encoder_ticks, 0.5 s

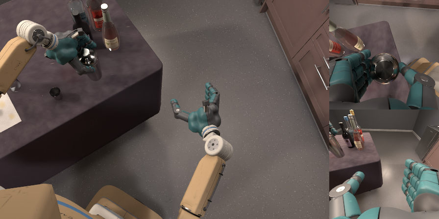R joints 20 1 81 48 -54 37, 666 -29 198, 61 65 -46, 73 -68 0, 119, tips 0 -74 181, 43 71 184, 14 71 184, -14 71 184, -43 71 184. L joints 18 45 81 -116 77 -131, 587 434 198, 39 -32 -86, -63 -78 0, 74, tips 0 52 180, 43 -48 183, 14 -48 183, -14 -48 183, -43 -48 183. Torso joints 747. Camera 202 -123 1225, 33 15 -93, 52 -85 5
2275,2055,2967,2592,1433,2465,119,0,-74,181,43,71,184,14,71,184,-14,71,184,-43,71,184,2249,2563,2967,732,2921,557,74,0,52,180,43,-48,183,14,-48,183,-14,-48,183,-43,-48,183,747

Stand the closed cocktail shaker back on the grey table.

2275,2056,2965,2594,1434,2465,120,0,-75,180,43,71,184,14,71,184,-14,71,184,-43,71,184,2182,2617,2933,794,2850,520,59,0,34,177,43,-39,182,14,-38,182,-14,-38,182,-43,-39,182,747
